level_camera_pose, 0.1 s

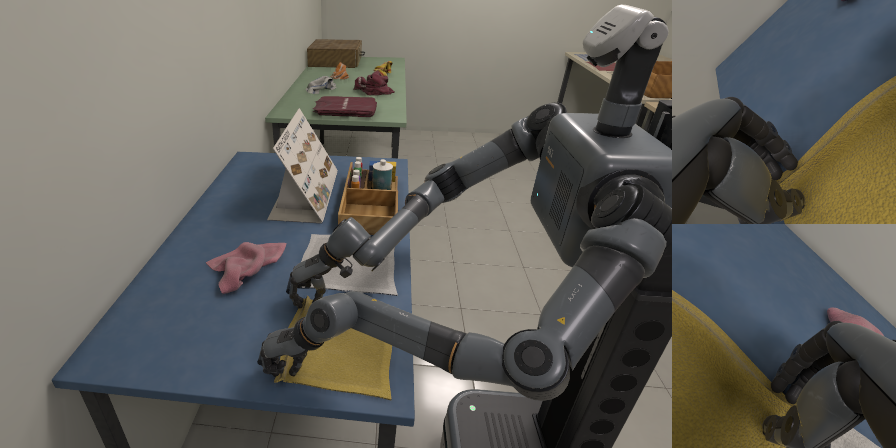R -79 770 878, -2 100 -1, -100 -2 5, 22, tips 16 26 123, 25 65 125, 6 64 124, -13 40 67. L -116 770 662, -3 100 1, 98 3 -21, 18, tips 16 -28 124, 25 -63 125, 6 -64 124, -13 -40 67. Base. Camera 789, 0 52 85, 100 1 0
R480693469498600499400498505022t500500500i500500500m500500500r500500500 L471693416497600501598503479018t500500500i500500500m500500500r500500500 B500500500

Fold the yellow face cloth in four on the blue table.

R481693470499600499400499505013t500504500i499495500m500495500r500499500 L472693415497600501598503479010t500496500i499507499m500505500
